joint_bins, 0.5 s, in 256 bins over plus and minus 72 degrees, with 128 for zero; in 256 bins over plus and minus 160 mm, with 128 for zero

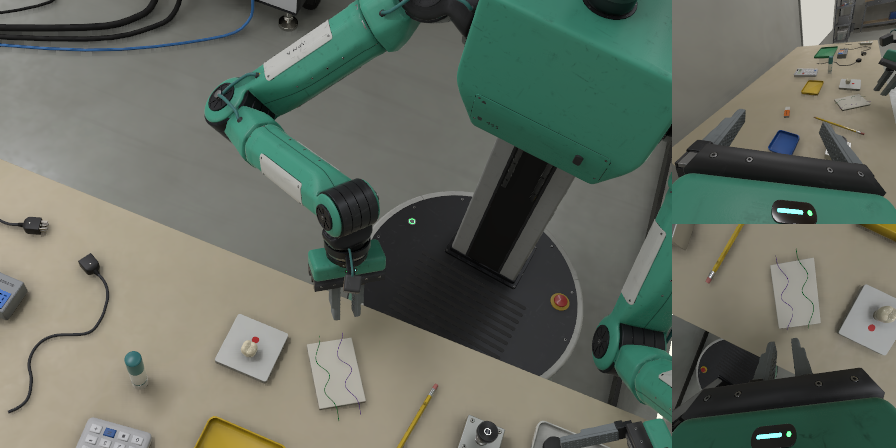R joints 39 36 -46 124 -127 98 18, 498 -132 858, 23 23 -95, 70 -72 0, 22. L joints 28 5 24 114 63 -98 119, 615 269 1017, 61 -74 -29, -79 -51 -35, 110. Torso joints 591. Camera 1053 58 2040, -49 -20 -85, -51 86 9

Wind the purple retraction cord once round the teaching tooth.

126 127 126 124 124 124 127 52 128 128 128 128 128 128 128 255 128
